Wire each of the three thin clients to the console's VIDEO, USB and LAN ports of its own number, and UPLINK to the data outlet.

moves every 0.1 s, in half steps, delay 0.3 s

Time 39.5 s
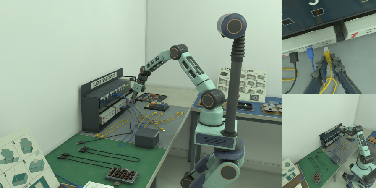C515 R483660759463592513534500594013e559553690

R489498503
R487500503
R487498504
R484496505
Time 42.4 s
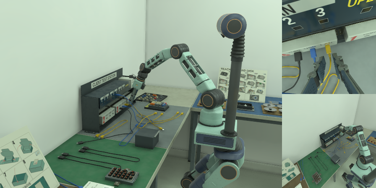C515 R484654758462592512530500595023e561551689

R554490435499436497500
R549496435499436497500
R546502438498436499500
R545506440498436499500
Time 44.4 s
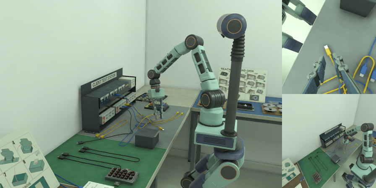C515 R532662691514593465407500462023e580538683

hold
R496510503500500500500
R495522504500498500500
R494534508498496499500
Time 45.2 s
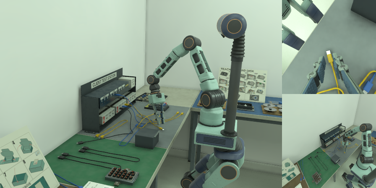C515 R533669688518593467412500452023e577541686

R500516500
R500510500
R500504500502500501477
hold
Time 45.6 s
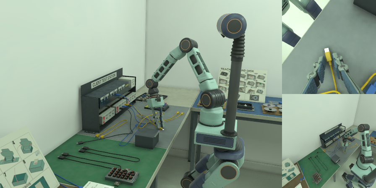C515 R533675688519592467413500450023e573544689

hold
hold
hold
hold
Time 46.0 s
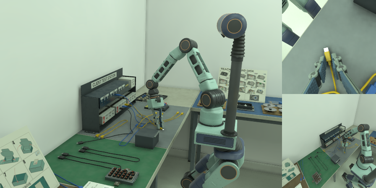C515 R532676688518593468413500450014e573544689

hold
hold
R502488501
R500470504500502500500
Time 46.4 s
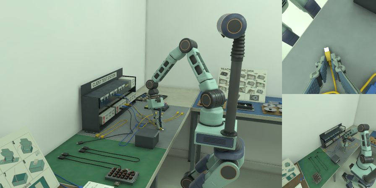C515 R532676688518593468413500450013e573544689

R497446510500512500500
R494430517498524499500
R486418531498540499500
R480414548500554500500
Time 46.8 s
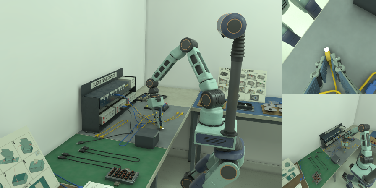C515 R532673689518593468413500451013e574543688

R475420557500560500500
R473430560498562499500
R470442563498562499500
R469450565500564500500
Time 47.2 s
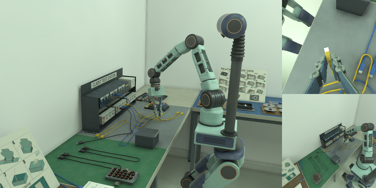C515 R529654697506593464401500483013e583536681

R467456564500562500500
R466460566500562500500
R465466567500562500500
R463470567502562501500
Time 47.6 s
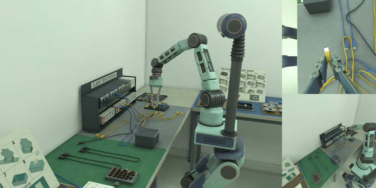C515 R524643709491593463403500524013e585535681

R462472566502562501500
R461474567500564500500
R457478570500564500500
R454482571502562501500
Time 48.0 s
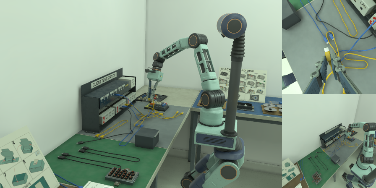C515 R516635723476592471424501565013e585535681

R450486571502562501500
R446490573502564501500
R438496576502564501500
R430500574502562501500
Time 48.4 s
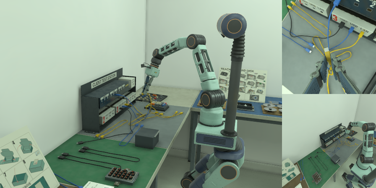C515 R507630738465593485462501593013e582537683

R427510568502556501500
R426518556502548501500
R441520539502532501500
R462514521502516501500
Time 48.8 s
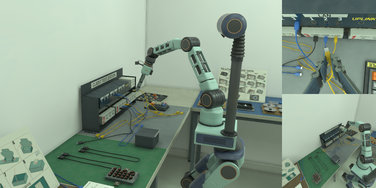C515 R494628754462593502508501600013e573542686

R484506510
R495502502500502500500
hold
hold
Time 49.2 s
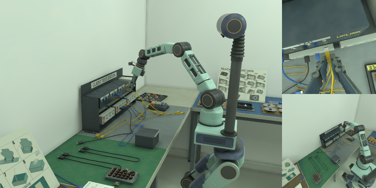C515 R481632763464592512532501595013e563550689

hold
hold
hold
R502500501
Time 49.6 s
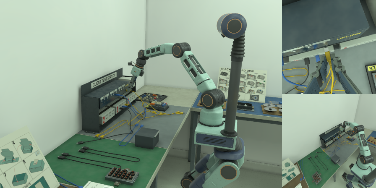C515 R481632764464592512533501594013e562550689

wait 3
R497500501
R493500501
R488500501
R490500502502502501500
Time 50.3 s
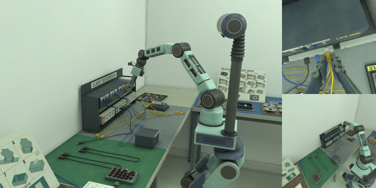C515 R481632764464592512533501594013e562550689

R491500504
R489498503
R489500503
R489500503
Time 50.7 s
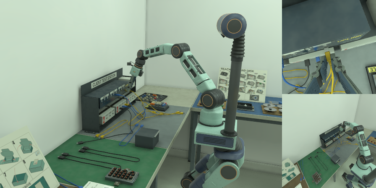C515 R479632764464592513534500594013e561551690

R489500503
R487502504
R486500506
R483500507
